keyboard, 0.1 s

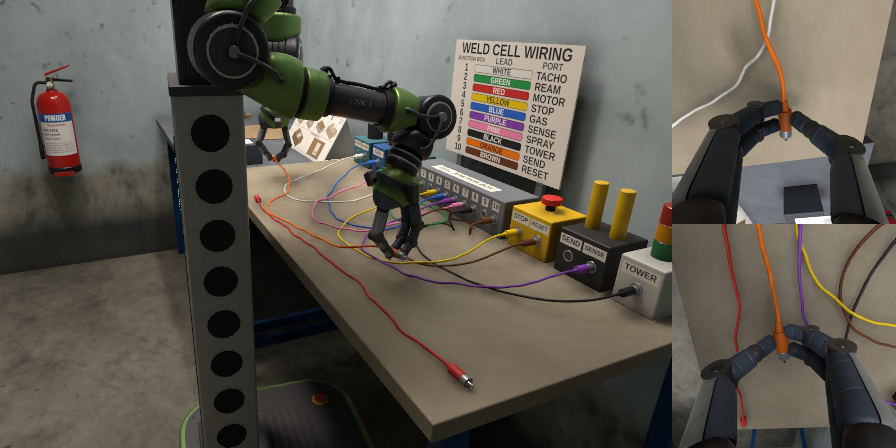R 115 368 823, 6 100 6, 79 -8 61, 8, tips 0 -16 144, 12 9 145, -12 10 145. L -176 367 1478, -1 100 1, -99 -1 -16, 7, tips 0 14 143, 12 -10 145, -12 -10 145. Base. Camera 436, 1 37 93, 100 -2 0

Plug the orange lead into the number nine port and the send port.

R> d10 w1 q3 x8 L> d21 s12 e2 x6
